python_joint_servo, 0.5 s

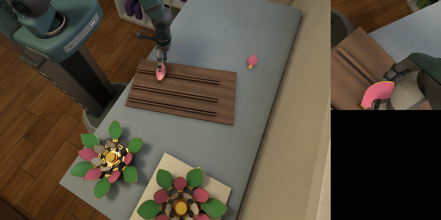R joints -26 42 117 21 -81, 431 145 66, 18 -57 -80, -23 77 -60, 28, tips 15 26 124, 21 68 125, 4 68 125. Torso joints 686. Base. Camera 701 -266 710, -21 32 -92, 89 46 -4
arm.servo_j([-0.450, 0.728, 2.044, 0.365, -1.414])
arm.gripper.move(0.028)
arm.move_thumb(0.015, 0.026, 0.124)
arm.move_index(0.021, 0.068, 0.125)
arm.move_middle(0.004, 0.068, 0.125)
torso.move(0.686)
base.move(0.000, 0.000, 0.000)

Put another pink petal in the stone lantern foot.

arm.servo_j([-0.455, 0.726, 2.043, 0.371, -1.408])
arm.gripper.move(0.009)
arm.move_thumb(0.015, 0.035, 0.124)
arm.move_index(0.021, 0.058, 0.125)
arm.move_middle(0.004, 0.058, 0.125)
